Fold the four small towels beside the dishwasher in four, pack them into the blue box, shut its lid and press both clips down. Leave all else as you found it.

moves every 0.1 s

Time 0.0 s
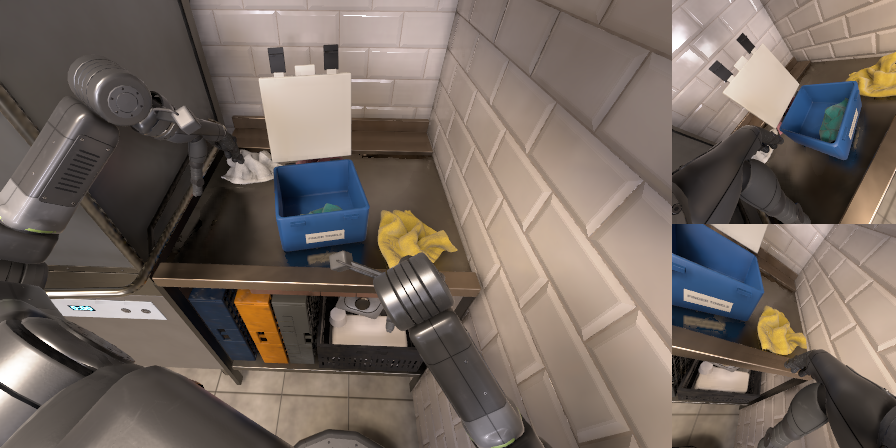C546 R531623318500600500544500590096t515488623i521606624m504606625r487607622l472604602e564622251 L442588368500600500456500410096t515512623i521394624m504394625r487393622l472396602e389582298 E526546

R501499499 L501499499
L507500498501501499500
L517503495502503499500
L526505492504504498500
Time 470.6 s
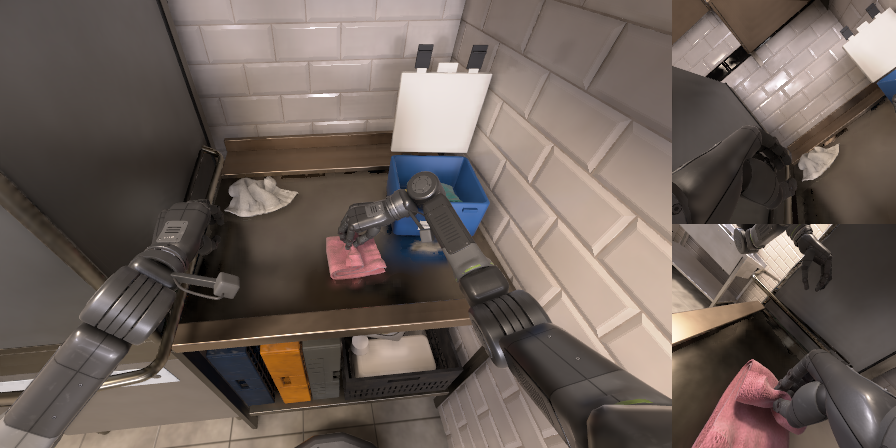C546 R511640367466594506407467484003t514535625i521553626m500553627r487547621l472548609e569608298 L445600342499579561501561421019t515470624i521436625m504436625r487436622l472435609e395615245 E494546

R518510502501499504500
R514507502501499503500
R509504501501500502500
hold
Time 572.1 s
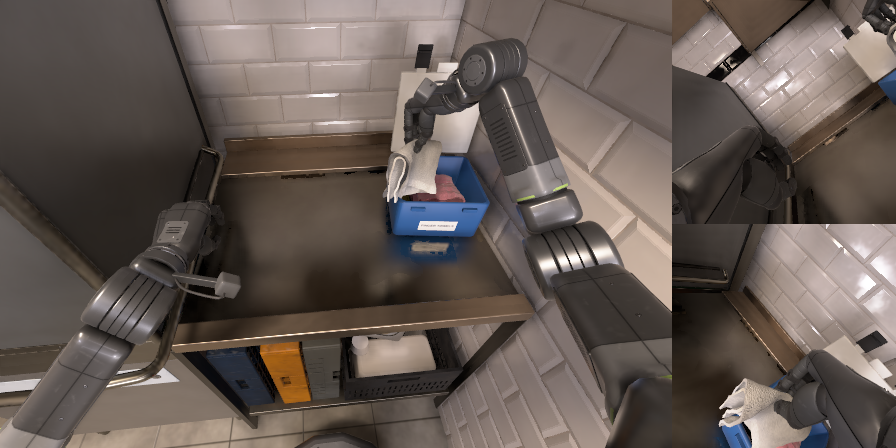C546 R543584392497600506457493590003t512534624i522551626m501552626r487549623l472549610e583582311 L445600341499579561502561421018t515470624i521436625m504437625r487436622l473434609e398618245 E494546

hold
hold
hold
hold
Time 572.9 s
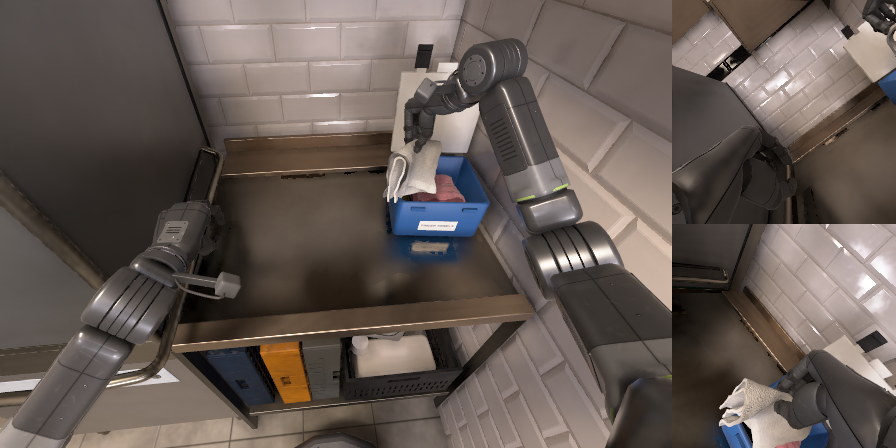C546 R543584392497600506457493590003t512534624i522551626m501552626r487549623l472549610e583582311 L445600341499579561502561421018t515470624i521436625m504437625r487436622l473434609e398618245 E494546

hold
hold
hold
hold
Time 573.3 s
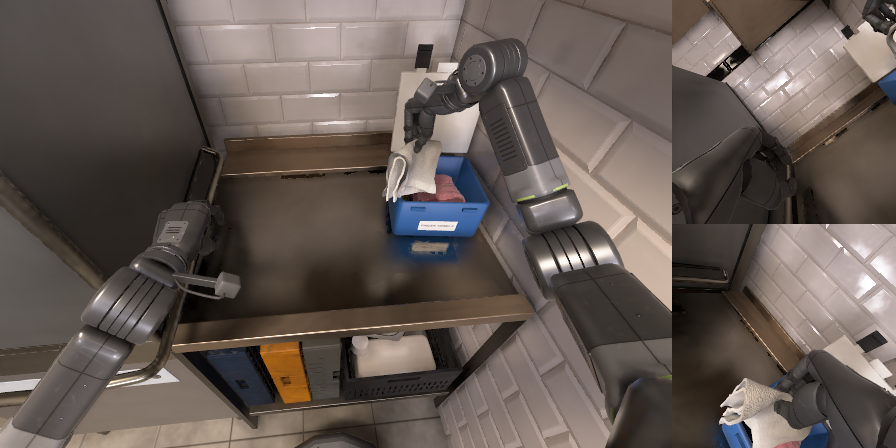C546 R543584392497600506457493590003t512534624i522551626m501552626r487549623l472549610e583582311 L445600341499579561502561421018t515470624i521436625m504437625r487436622l473434609e398618245 E494546

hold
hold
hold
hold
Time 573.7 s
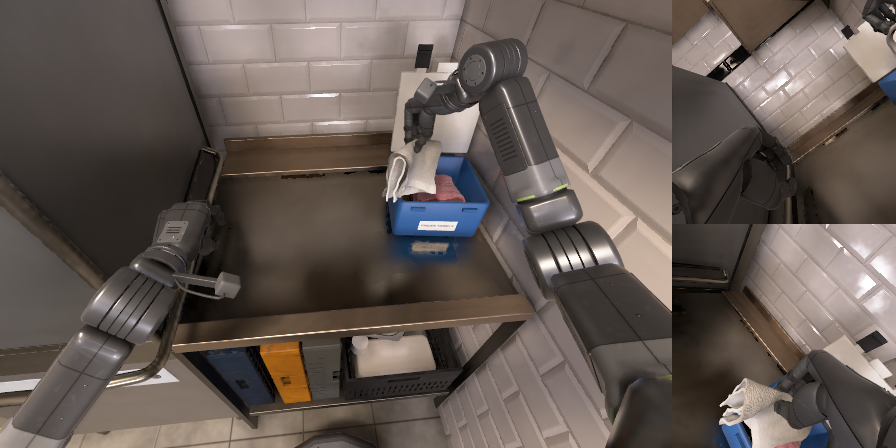C546 R543584392497600506457493590003t512534624i522551626m501552626r487549623l472549610e583582311 L445600341499579561502561421018t515470624i521436625m504437625r487436622l473434609e398618245 E494546

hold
R506499501500503500500
R513499504500507500500
R520499507500510500500
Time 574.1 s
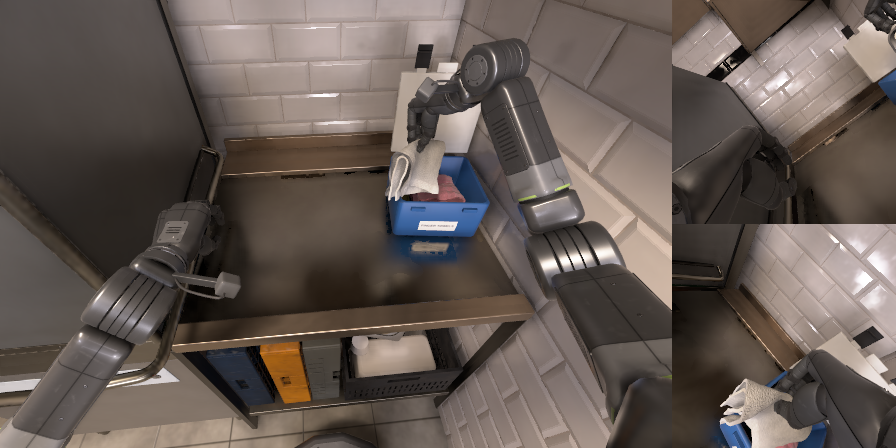C546 R545585393497600506461494592003t512534624i522551626m501552626r487549623l472549610e583582311 L445600341499579561502561421018t515470624i521436625m504437625r487436622l473434609e398618245 E494546

R523499508501511500500
R524500508501512500500
R524500508500513500500
R524500508500513500500
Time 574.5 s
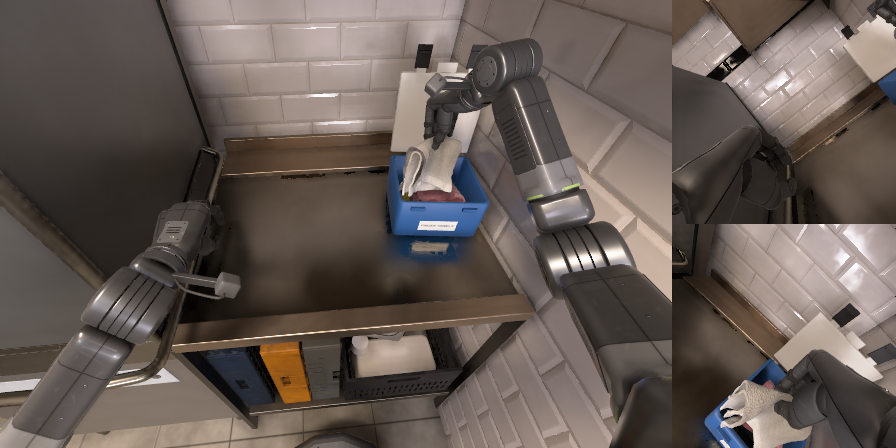C546 R555585397498600507478493597003t511534624i522551626m501552626r487549623l472549610e586581310 L445600341499579561502561421018t515470624i521436625m504437625r487436622l473434609e398618245 E494546

R524499508500513500500
R524499508500513500500
R523499508500512500500t509539481
R517500506501509499500
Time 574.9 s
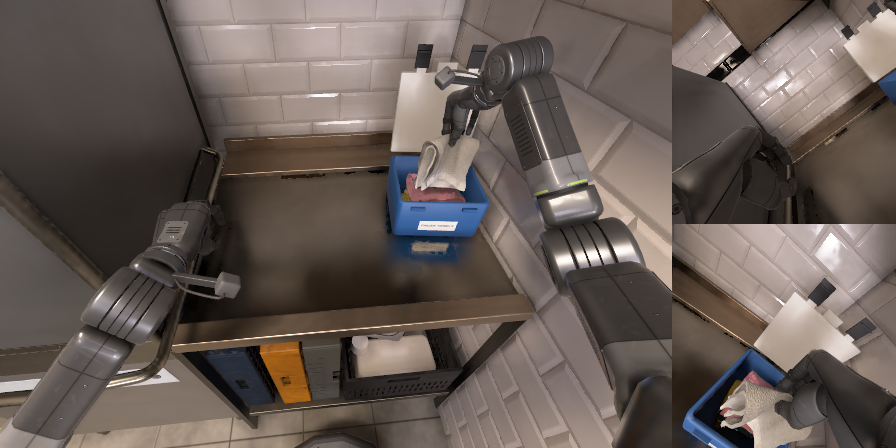C546 R566585401499600506497494600003t511534624i522551626m501552626r487549623l472549610e587579310 L445600341499579561502561421018t515470624i521436625m504437625r487436622l473434609e398618245 E494546

R511500503501506499500
R505499500500503500500
R501498499500501500500
hold
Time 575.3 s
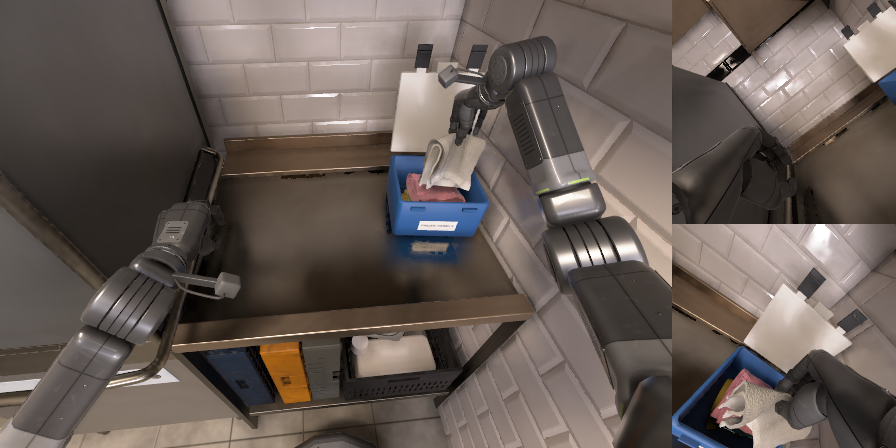C546 R569585402500600507503493600003t510534624i522550626m501552626r487549623l472549610e587579310 L445600341499579561502561421018t515470624i521436625m504437625r487436622l473434609e398618245 E494546

hold
hold
hold
hold
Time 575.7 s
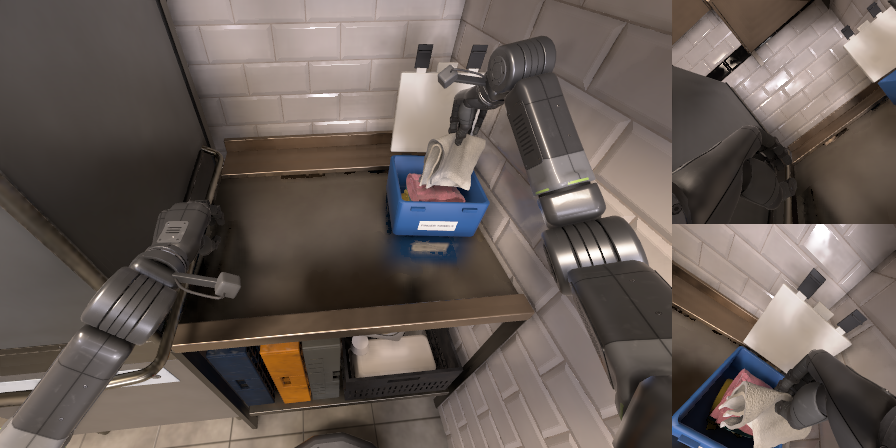C546 R569585402500600507503493600003t510534624i522550626m501552626r487549623l472549610e587579310 L445600341499579561502561421018t515470624i521436625m504437625r487436622l473434609e398618245 E494546

hold
hold
hold
hold
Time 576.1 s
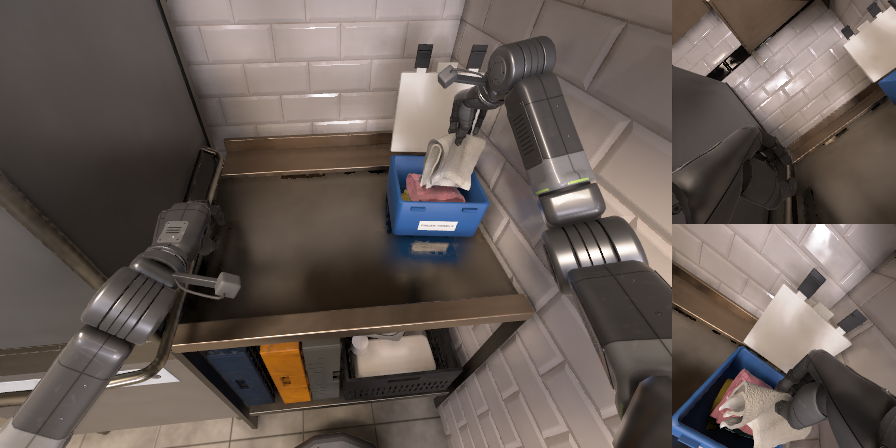C546 R569585402500600507503493600003t510534624i522550626m501552626r487549623l472549610e587579310 L445600341499579561502561421018t515470624i521436625m504437625r487436622l473434609e398618245 E494546

hold
hold
hold
R500504498499499500500
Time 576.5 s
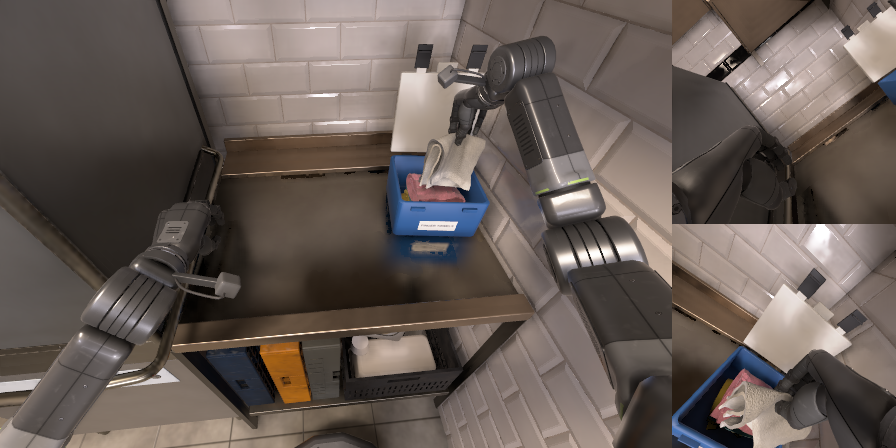C546 R569586402500600507502493600003t510534624i522550626m501552626r487549623l472549610e587579310 L445600341499579561502561421018t515470624i521436625m504437625r487436622l473434609e398618245 E494546

R501510497497497500500
R501515496496496500500
R501517497497496500500
R501518500498497500500
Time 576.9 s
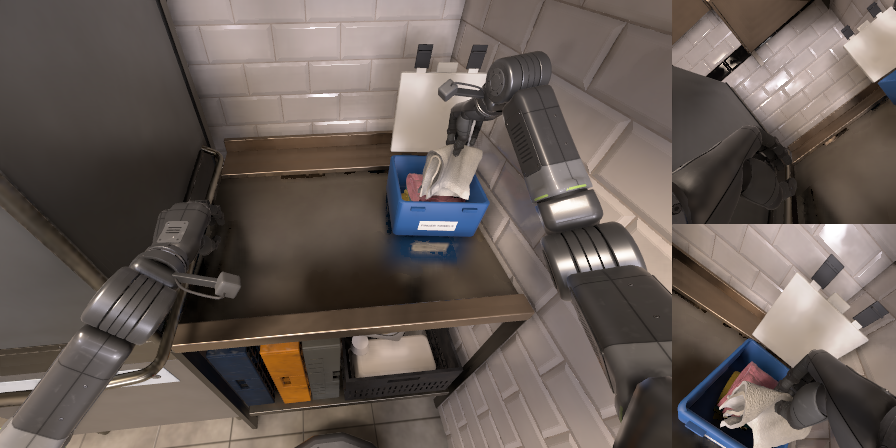C546 R570593401500600502497498600003t511534624i522550626m501552626r487549623l472549610e588581309 L445600341499579561502561421018t515470624i521436625m504437625r487436622l473434609e398618245 E494546

R501518503
R500518506
R499516509501500500500
R499514511502501500500
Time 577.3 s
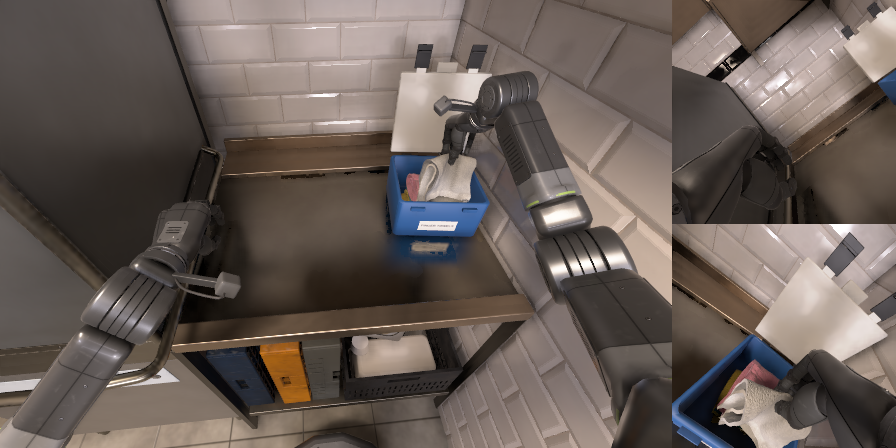C546 R570601405500600502496498600003t511534624i522550626m501552626r487549623l472549610e586583309 L445600341499579561502561421018t515470624i521436625m504437625r487436622l473434609e398618245 E494546

R500513512503501500500
R501513514503501500500
R501513514503502500500
R500512515503502500500
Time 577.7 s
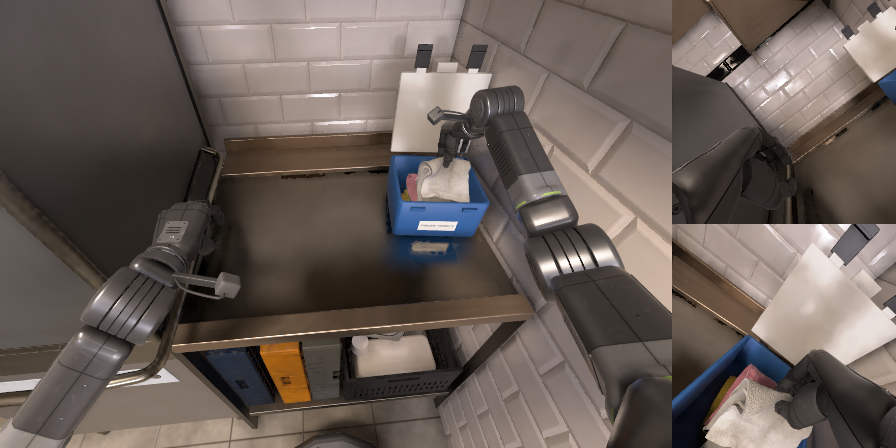C546 R570608412499600506498494600003t510534624i522551626m501552626r487549623l472549610e583583310 L445600341499579561502561421018t515470624i521436625m504437625r487436622l473434609e398618244 E494546

R500512514503501500500
R500509510m504487493
R500505506502501500500
hold
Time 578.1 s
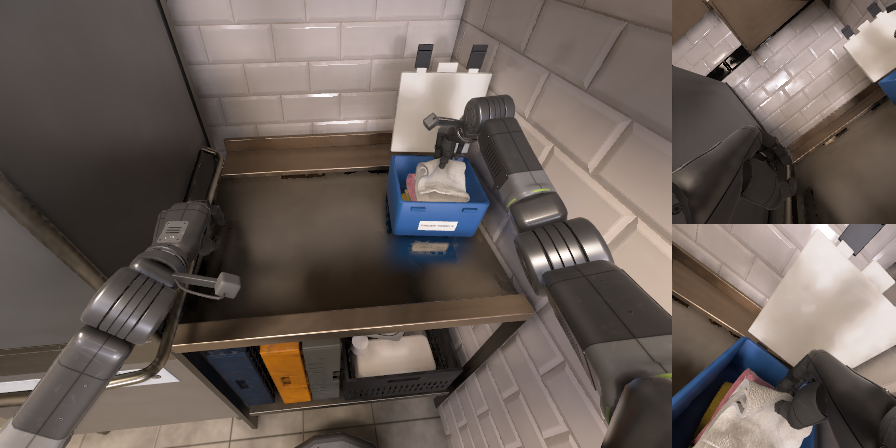C546 R570612416499600509499491600003t511534624i522551626m503553627r487549623l472549610e580582312 L445600341499579561502561421018t515470624i521436625m504437625r487436622l473434609e398618244 E494546

R500499500m502486493
hold
hold
hold
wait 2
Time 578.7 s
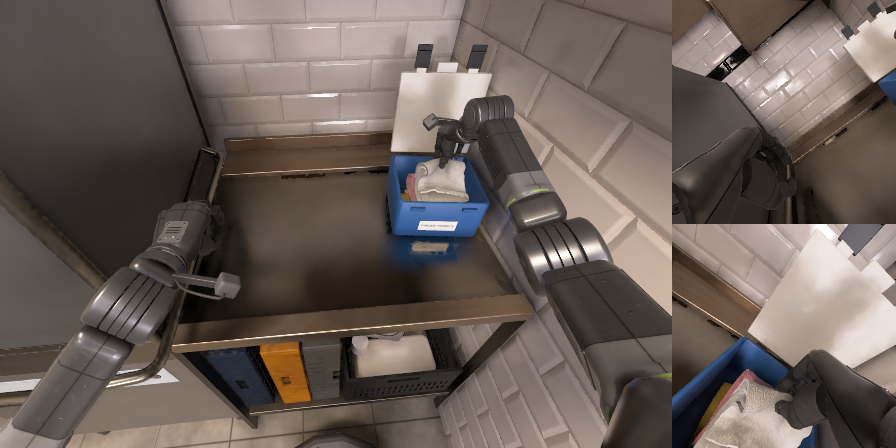C546 R570612416499600509499491600003t511534624i522551626m501553626r487549623l472549610e580582312 L445600341499579561502561421018t515470624i521436625m504437625r487436622l473434609e398618244 E494546

R500503502
R499508506501501500500
R499511509502501499500
R499514510503501499500
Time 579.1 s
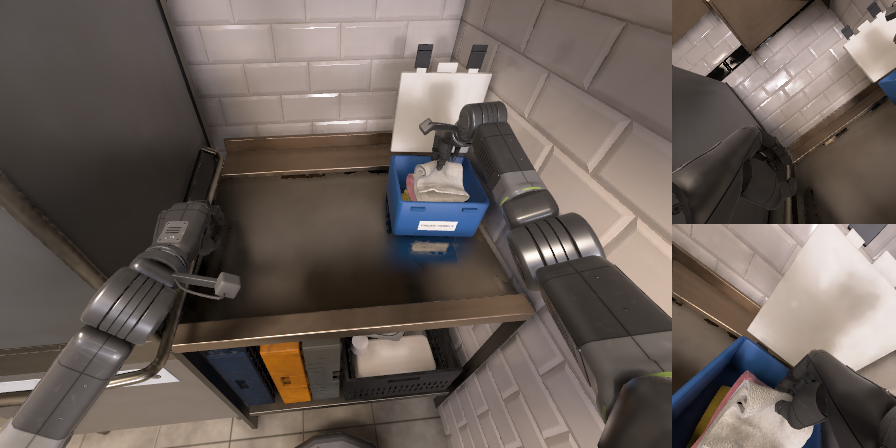C546 R570616420500599511500489599003t510534624i522551626m501553626r487549623l472549610e577581313 L445600341499579561502561421018t515470624i521436625m504437625r487436622l473434609e398618244 E494546

R499515511503501500500
R499515510503502500500
R500516509503502500500
R500517508503501500500t509539481
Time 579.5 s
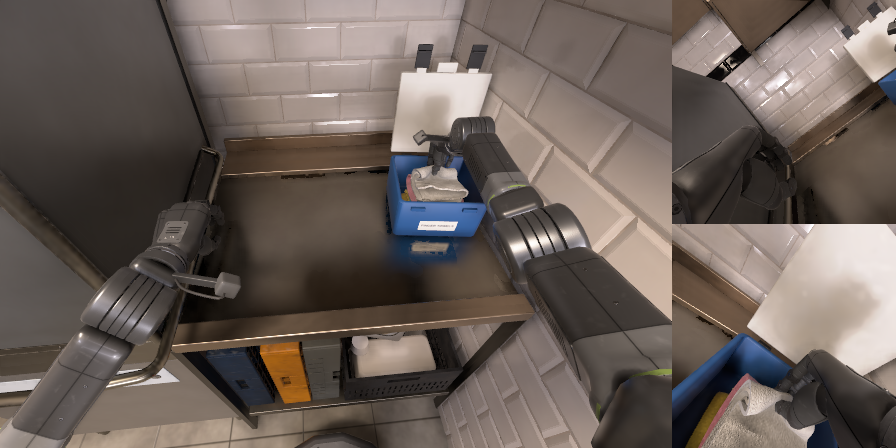C546 R570624425500599514502486599003t510534624i522551626m501553627r487549623l472549610e572578315 L445600341499579561502561421018t515470624i521436625m504437625r487436622l473434609e398618244 E494546

R500512505
R500508502
R500503500
hold
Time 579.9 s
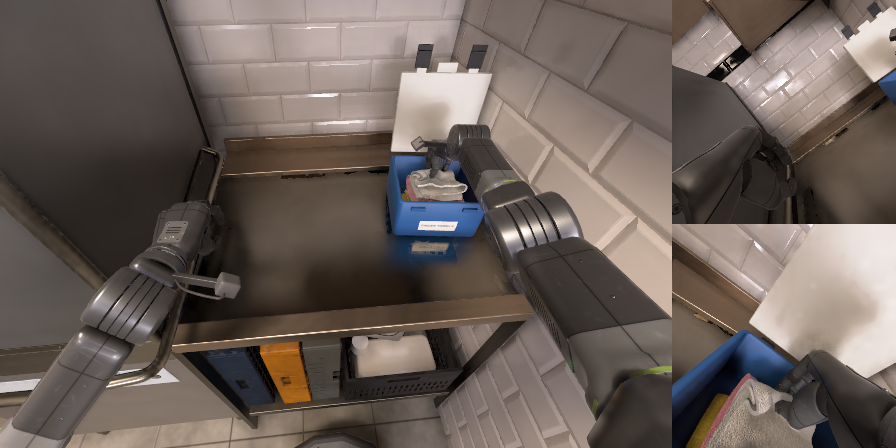C546 R569627426500599515503485599003t510534624i522551626m501553627r487549623l472549610e568575317 L445600341499579561502561421018t515470624i521436625m504437625r487436622l473434609e398618244 E494546

hold
hold
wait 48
R500500498m504487494
Rt508530487i498485493m504491495r500502500l499504500
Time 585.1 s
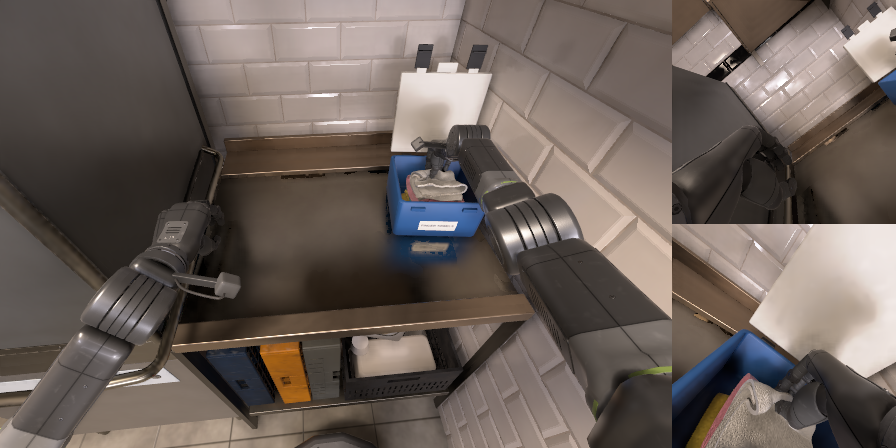C546 R570627426500599515503485599003t511534624i522551626m502553627r487550623l472549610e568575317 L445600341499579561502561421018t515470624i521436625m504437625r487436622l473434609e398618244 E494546

R500500498t505510497i499501499m502503498r500508500l499511500
R500500497t504494500i500512500m501512499r500515499l500517500
R500501497t505491500i502516499m500512499r501513499
Rt505489500i501514498m501511498r501509499l500507500
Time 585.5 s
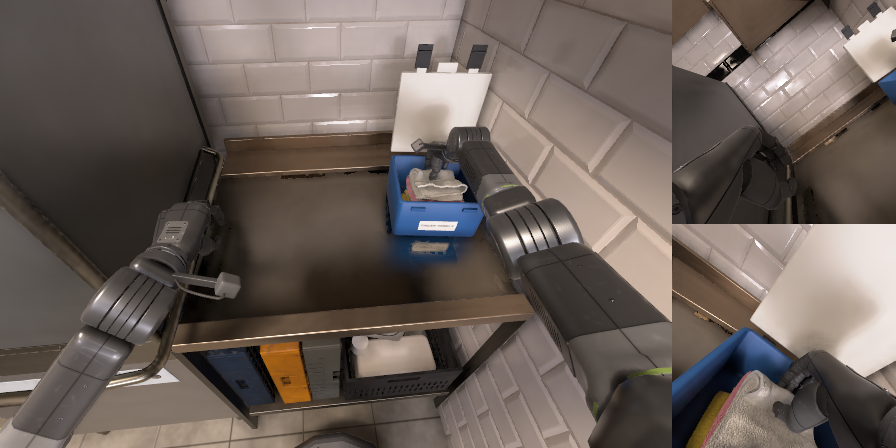C546 R570628426500599515503485599020t514530624i521564625m504565626r488564622l472566610e569577316 L445600341499579561502561421018t515470624i521436625m504437625r487436622l473434609e398618244 E494546

R500500498t503491500m500506499r500506499l500505499
R500500497t502494500i500502500m500502499
R500500497t502496501l501503500
R500500497t500506500r500498500l501499500
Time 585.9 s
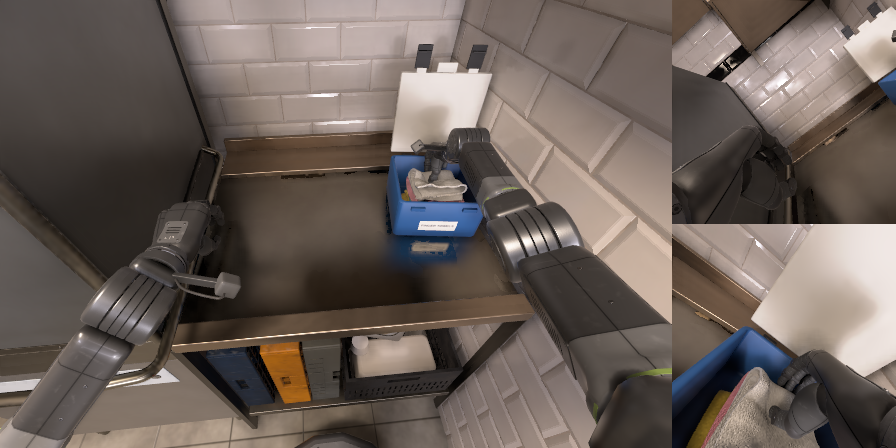C546 R570628425500599516503484599030t516524624i521569625m504569625r487568621l472569609e570578316 L445600341499579561502561421018t515470624i521436625m504437625r487436622l473434609e398618244 E494546

Rt500519496i499495499m500496499
Rt501528491i499490497m500494498
Ri499490497m500494498r500498500l500499500
Rt501508498i500495499m500496500r500497500l500498500
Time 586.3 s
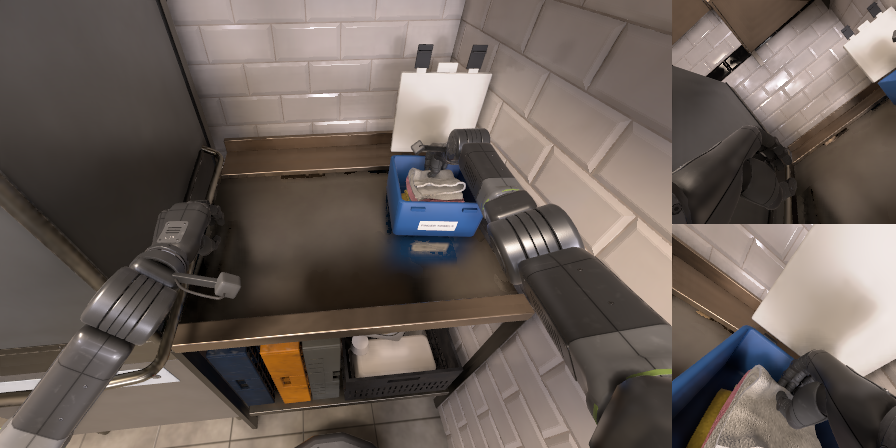C546 R570629425500599515503485599004t516545619i520563624m504564623r488565621l473567609e570579315 L445600341499579561502561421018t515470624i521436625m504437625r487436622l473434609e398618244 E494546

Rt500498502i500498500m500499501l500497500
Rt500495503i500500501r500497500
Rt499494502r500497500l500497500
Rt499494502l500497500
Rt499495502i500501500r500498500
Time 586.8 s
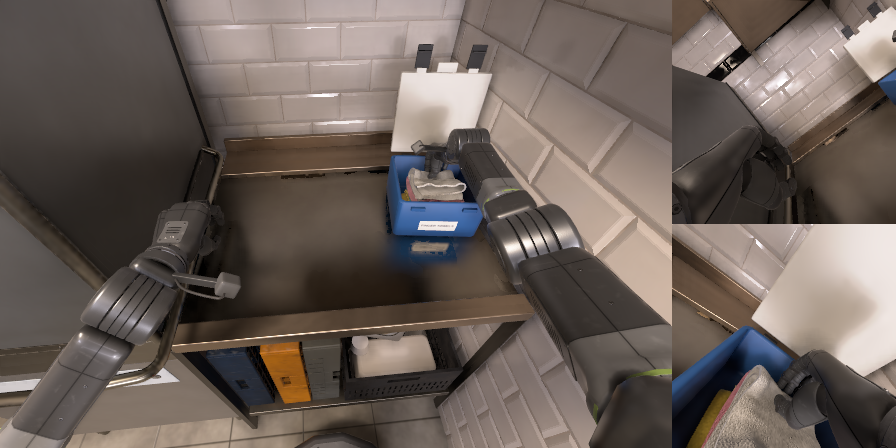C546 R570629425500599515503485599009t516539622i520563625m504563624r488561621l473563609e570579315 L445600341499579561502561421018t515470624i521436625m504437625r487436622l473434609e398618244 E494546

Rt499496502
Rt500496502i500502501m500500501
Rt500497501
Rr500499500
Ri500499500m500499500r500498500l500499500
hold
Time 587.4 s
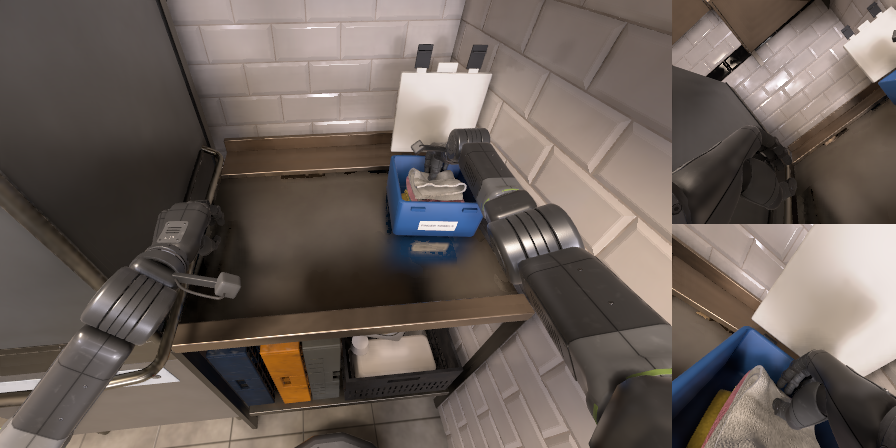C546 R570628425500599516503484599014t515535624i521565626m504563625r488560621l473562609e570579315 L445600341499579561502561421018t515470624i521436625m504437625r487436622l473434609e398618244 E494546

R500499497t500494501i501502500m500503500r500504501l499504501
R499499496t500486501i501509500m500510500r500513501l499512501
R500499496t500482501i500513500m500515500r500519500l501514501
R500499496t500483500l500512500
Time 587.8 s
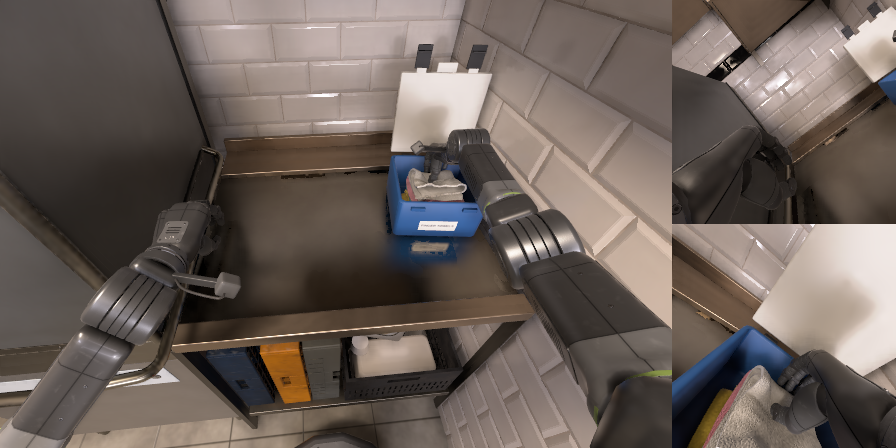C546 R569628424500599516503484599032t515525625i521573626m504571625r488570622l472571610e571581315 L445600341499579561502561421018t515470624i521436625m504437625r487436622l473434609e398618244 E494546

R499498496t500486500l501509499
R499498495t500489499l500506499
R499499495r500501500
R500499496
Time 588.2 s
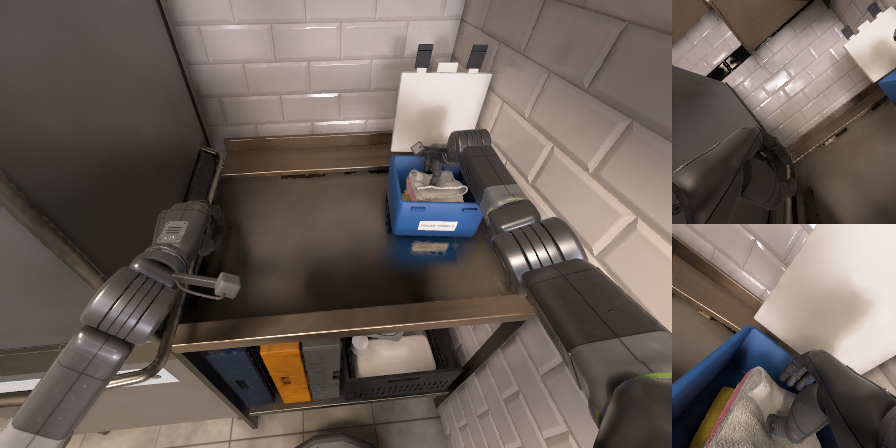C546 R569628423500599515503485599050t515513624i521578626m504578625r488578622l473581609e573584313 L445600341499579561502561421018t515470624i521436625m504437625r487436622l473434609e398618244 E494546

R500498496t500496500
R499498496
Rt500498501
R500499498
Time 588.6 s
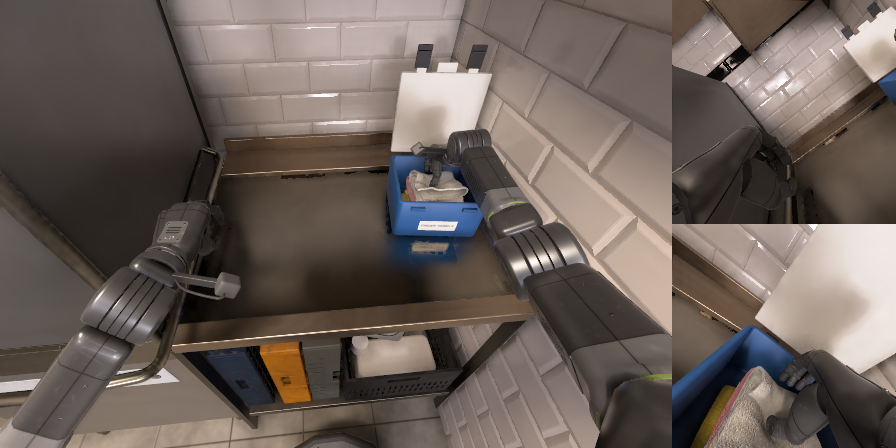C546 R569628422500599516503484599051t515513624i521578626m504578625r488579622l473581609e574585312 L445600341499579561502561421018t515470624i521436625m504437625r487436622l473434609e398618244 E494546

Rt500499501
Rt500499500
Rt500499500
Rt500499500
Rt500499500
hold
R500498499
R500491498t500500501
R500484498
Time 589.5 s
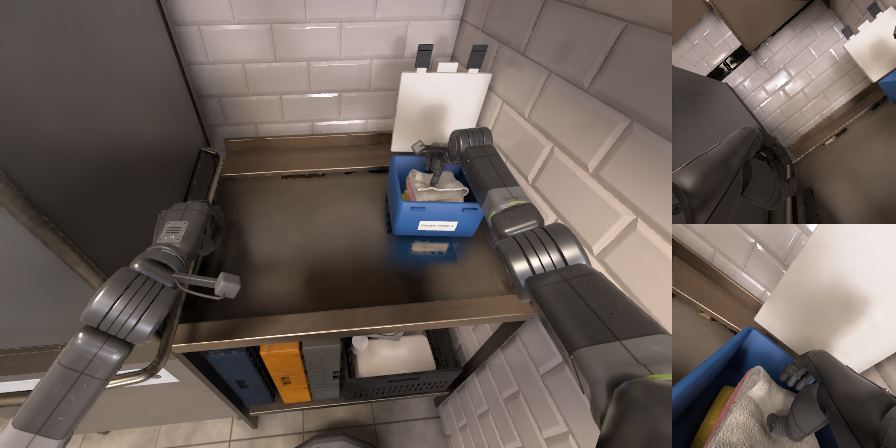C546 R569626422500599516503484599049t515515625i521578626m504578625r488579622l473581609e575585312 L445600341499579561502561421018t515470624i521436625m504437625r487436622l473434609e398618244 E494546

R499477496
R497472494
R496471491t500501499
R496472489
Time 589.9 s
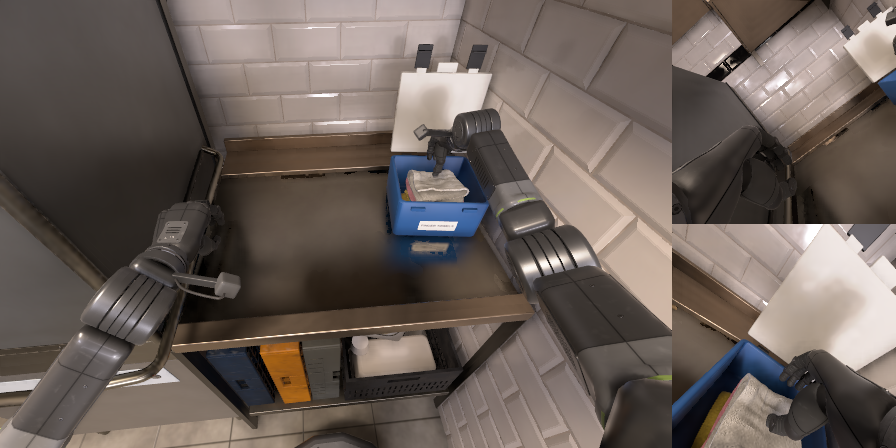C546 R568615419500599516503484599048t515515625i521578626m504578625r488579622l473581609e577585311 L445600341499579561502561421018t515470624i521436625m504437625r487436622l473434609e398618244 E494546

R494474487
R493474486e511500496
R492476484500499500500
R492478482500497500500
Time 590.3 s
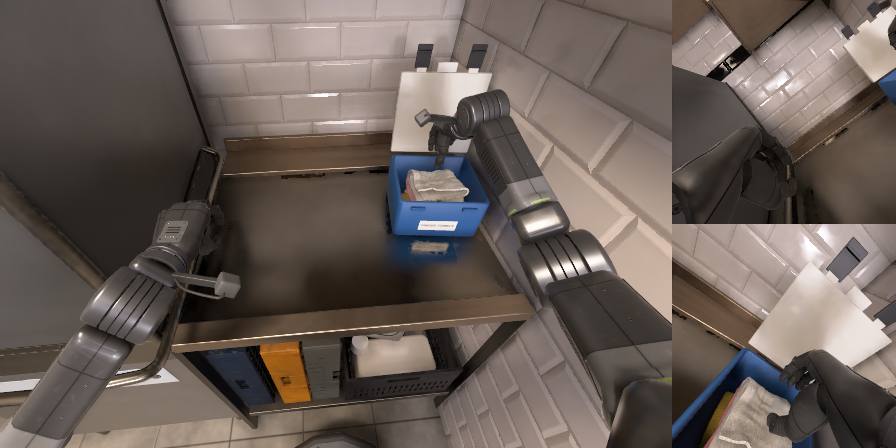C546 R565604413500599516502484599048t515515624i521578626m504578625r488579622l473581609e582586310 L445600341499579561502561421018t515470624i521436625m504437625r487436622l473434609e398618245 E494546

R490480480501496500500
R490481480501496500500
R492486484500497500500
R494490489500498500500
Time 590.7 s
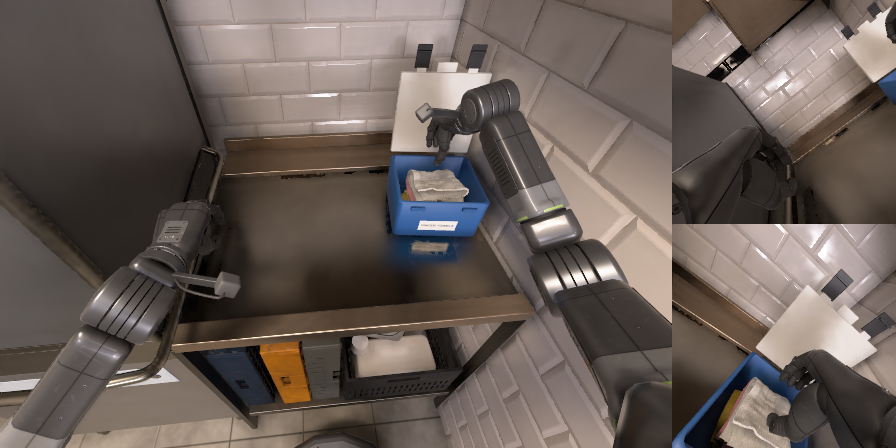C546 R561597406500598517497483598048t515515624i521578626m504578625r488579622l473581609e586588307 L445599341499579561502561421018t515470624i521436625m504437625r487436622l473434609e398618245 E494546

R497495495
hold
hold
R498500498500495500500t500505500i500495500m500495500r500495500l500495500
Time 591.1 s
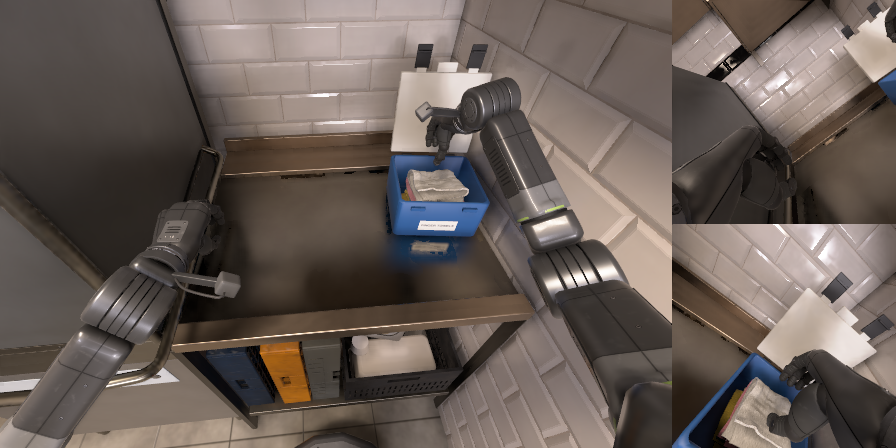C546 R560597405500599517495483598048t515515624i521578626m504578625r488579622l473581609e586588307 L445599342499579561502561421018t515470624i521436625m504437625r487436622l473434609e398618245 E494546

R495501496500490498500
R493502495500487497500i500495500m500495500r500495500l500495500
R491503495500484497500t500504500i500497500m500497500r500497500l500497500
R491503495499483496500t500507499i500495499r500498500
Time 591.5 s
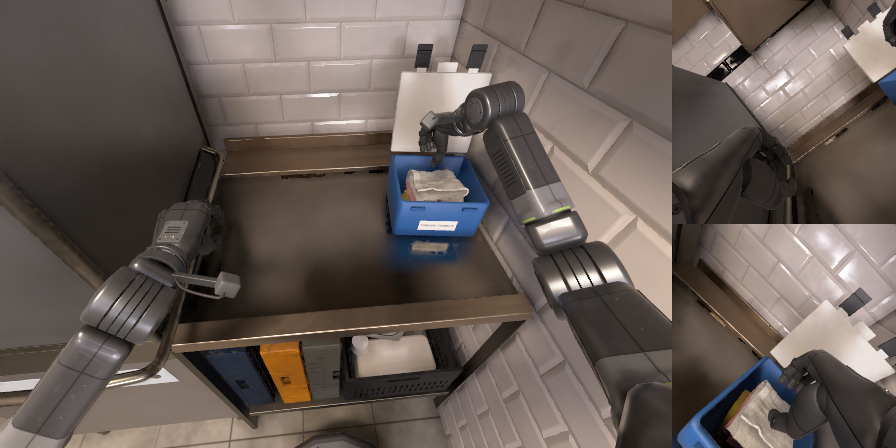C546 R557598404500599517473484595036t515521624i521572626m504572625r488573622l472575609e587588306 L445599341499579561502561421018t515470624i521436625m504437625r487436622l473434609e398618245 E494546

R491503495499482496500t500501500i500499500
R490503495500482496500t500504500i500497500m500498500
R490503495500483496500t500498500i500501500m501500500
R491504495500483497500t500499500
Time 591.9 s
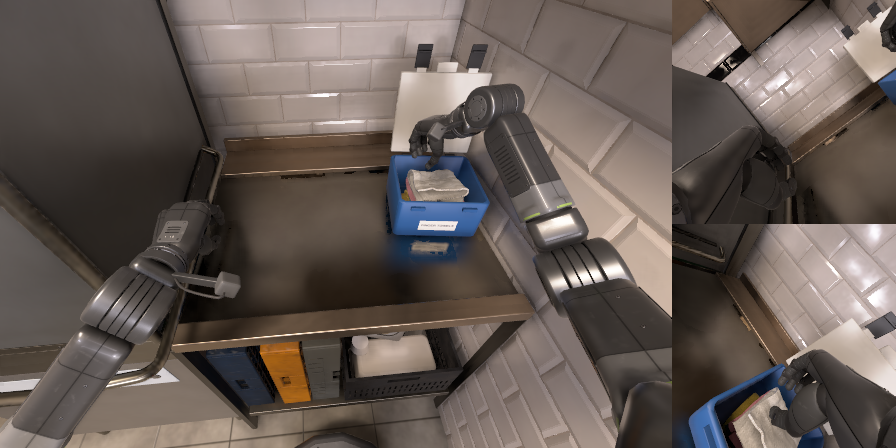C546 R553600402502599516448487585032t515524624i521570625m504571625r488572622l472574609e587587307 L445599341499579561502561421018t515470624i521436625m504437625r487436622l473434609e398618245 E494546

R491504495500482497500m500501500
R492505496500482496500
R492505497500483496500
R493507498501483497500
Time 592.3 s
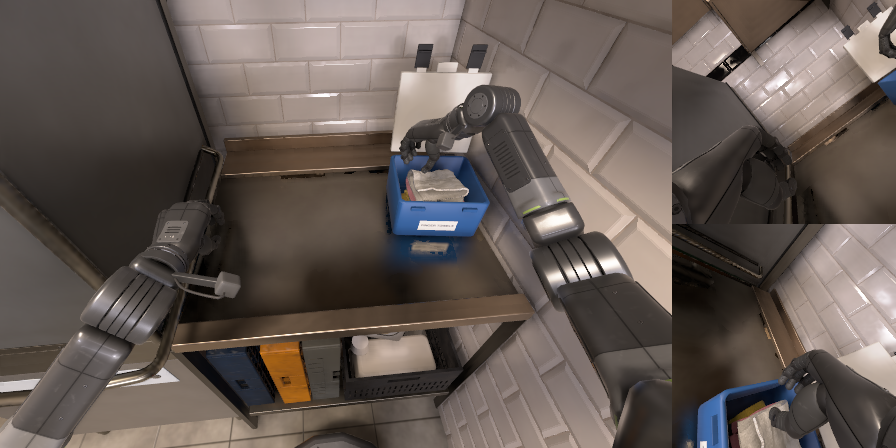C546 R549603401503598517427490568034t515522624i521571625m504572625r488572622l472574609e586585308 L445599341499579561502561421018t515470624i521436625m504437625r487436622l473434609e398618245 E494546

R494508499502483497500
R495509499502483497500
R494509499502482497500
R494509499501483496500
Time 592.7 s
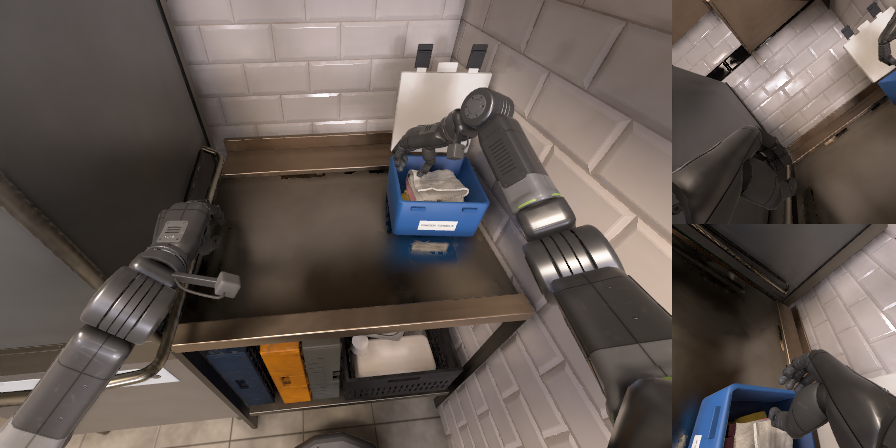C546 R547608401502598521411493546034t515522624i521571625m504572625r488572622l472574609e583584310 L445599341499579561502561421018t515470624i521436625m504437625r487436622l473434609e398618245 E494546

R495508500501483496500
R495508500502482497500
R494509499502482497500
R495509499502483497500
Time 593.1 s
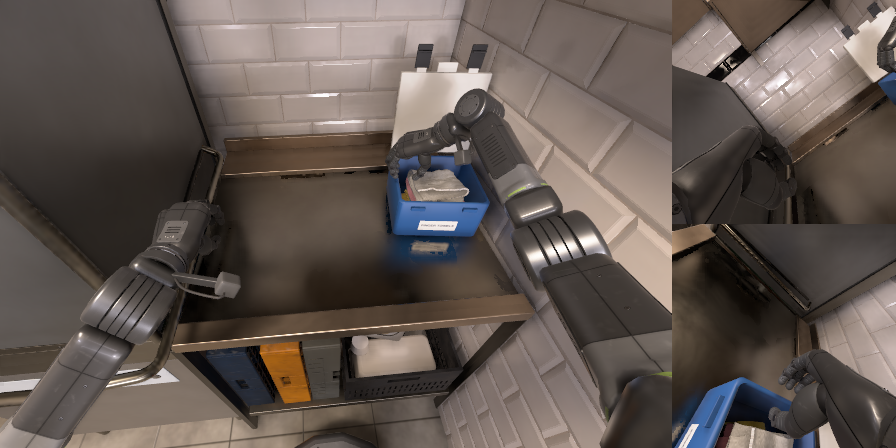C546 R544612401502597524402497520034t515522624i521571625m504572625r488572622l472574609e578580313 L445599341499579561502561421018t515470624i521436625m504437625r487436622l473434609e398618245 E494546

R495508500502483497500
R496506499501487497500
R497503499501491498500
R499501499501496499500
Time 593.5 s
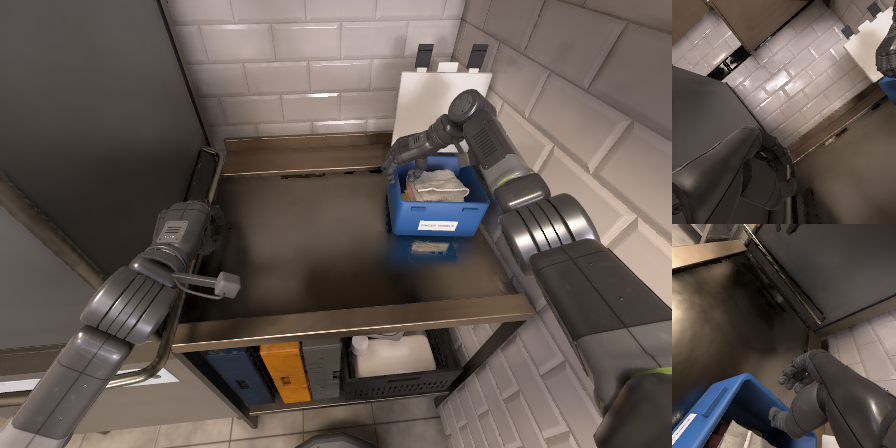C546 R543615401500597526400500503034t515522624i521571625m504572625r488572622l472574609e573575316 L445600341499579561502561421018t515470624i521436625m504437625r487436622l473434609e398618245 E494546

hold
hold
hold
hold
R500503500
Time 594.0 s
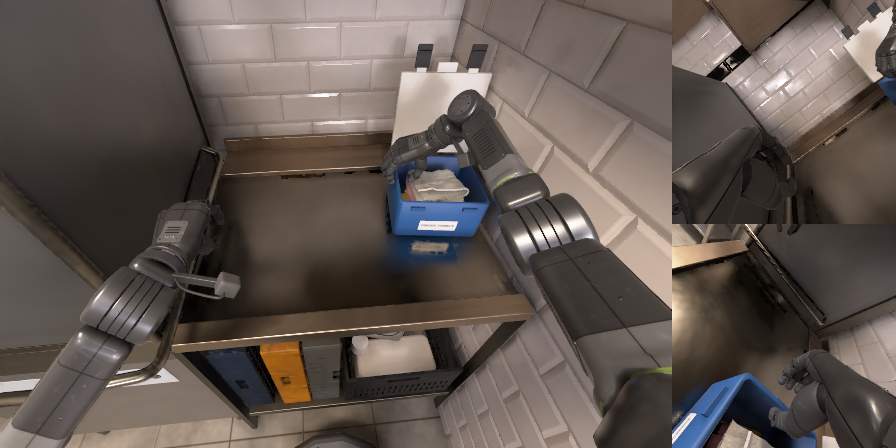C546 R543615402501597526400500503034t515522624i521571625m504572625r488572622l472574609e573575316 L445599341499579561502561421018t515470624i521436625m504437625r487436622l473434609e398618245 E494546

R500508500
R499513501
R499516501
R499516501
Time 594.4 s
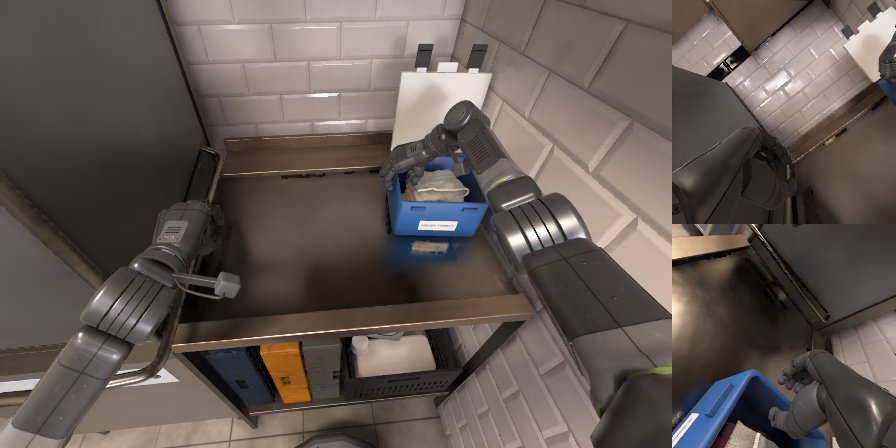C546 R543622402501597526400500503034t515522624i521571625m504572625r488572622l472574609e571575317 L445600341499579561502561421018t515470624i521436625m504437625r487436622l473434609e398618245 E494546

R500516501
R500512500
R500507500
hold
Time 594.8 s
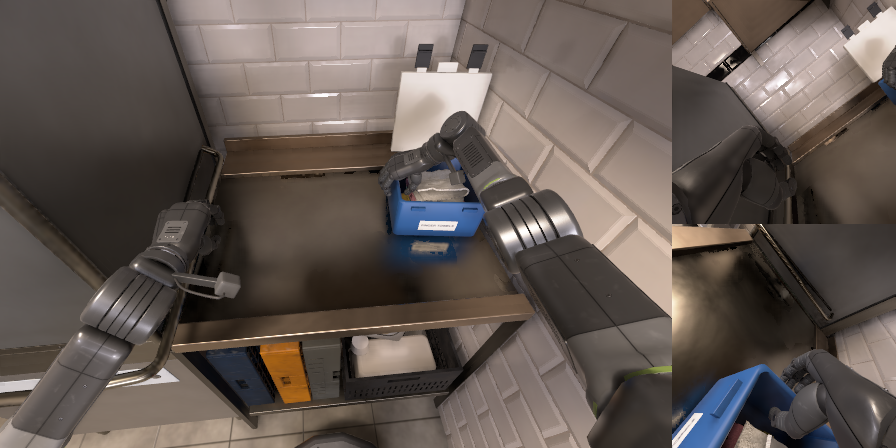C546 R542627403501597526400500503034t515522624i521571625m504572625r488572622l472574609e568574317 L445599341499579561502561421018t515470624i521436625m504437625r487436622l473434609e398618245 E494546

R500499499
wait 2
Rt500504500i500496500m500495500r500495500l500495500
hold
Rm500495500r500495500l500495500
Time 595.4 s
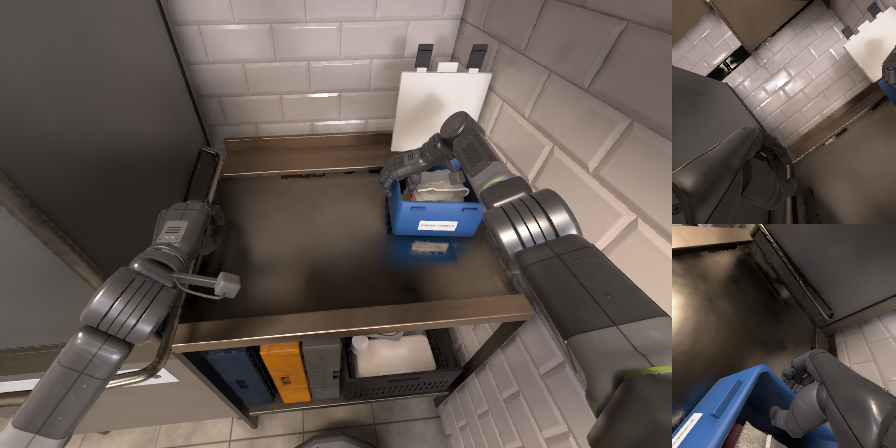C546 R542627403501597526400500503028t515525624i521568625m504568625r488569622l472571609e568574317 L445599341499579561502561421018t515470624i521436625m504437625r487436622l473434609e398618245 E494546

Rt500503500i500496500m500495500r500495500l500495500
Rt500503500i500496500m500495500r500495500l500495500
Rm500495500r500495500l500495500
Rt500503500i500496500m500495500r500495500l500495500
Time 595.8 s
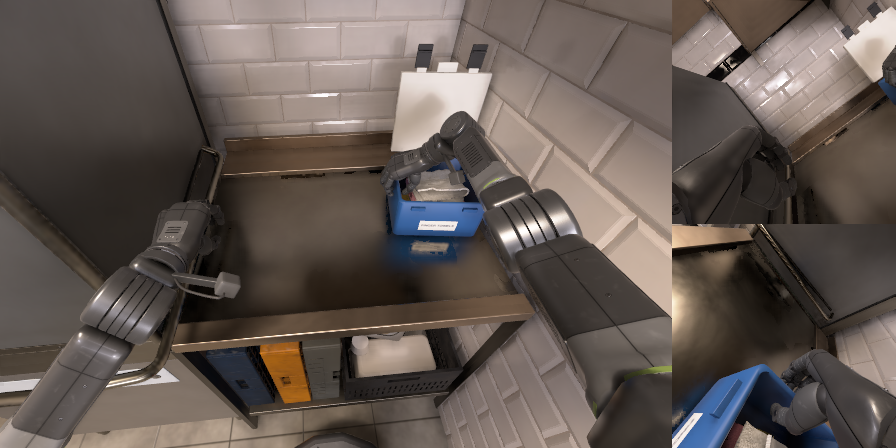C546 R542627403501597526400500503020t515528624i521564625m504562625r488563622l472565609e568574317 L445599341499579561502561421018t515470624i521436625m504437625r487436622l473434609e398618245 E494546

Rt500503500i500496500m500495500r500495500l500495500
Rt500503500i500496500m500495500r500495500l500495500
Rt500504500i500496500m500500499r500499500l500495500
Ri500496500m500501499l500495500
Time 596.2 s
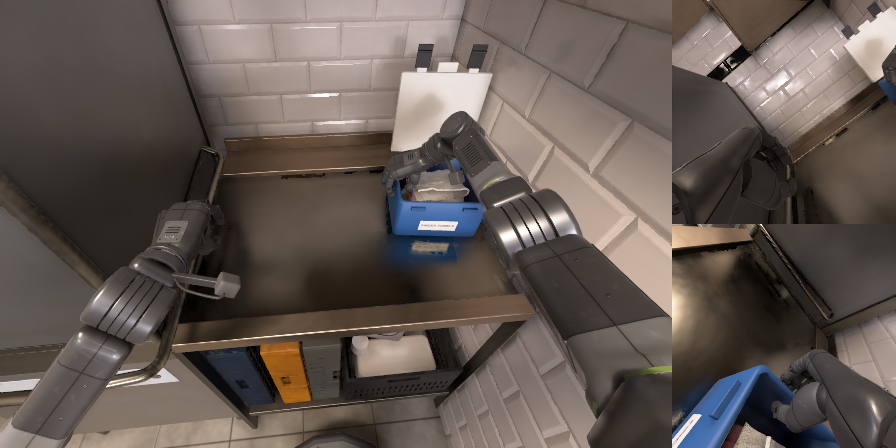C546 R542627403501597526400500503013t516532624i521560625m504559626r487559622l472559609e568574317 L445600341499579561502561421018t515470624i521436625m504437625r487436622l473434609e398618245 E494546

Rt499504500i500496500l500494500
Rt499504500i500501500l501499500
Rt500504500
Rt500504500l501501499
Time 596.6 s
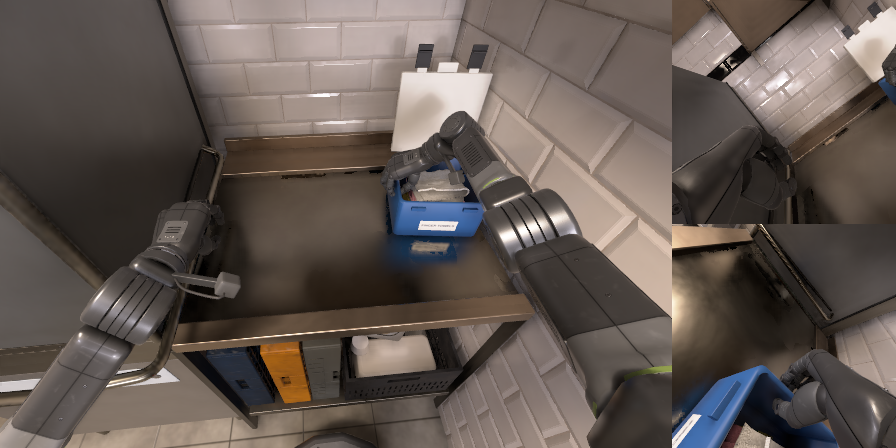C546 R542627403501597526400500503009t515536624i521559626m504560625r487559622l472557610e568574317 L445600341499579561502561421018t515470624i521436625m504437625r487436622l473434609e398618245 E494546

Rt501511496i500491498m500497499r500498499l500498499
Rt503523490i499484495m500494498r500496498
Rt504532483i499479491m501491496r501494498l501497499
Rl502497499
Ri499480491m501491496
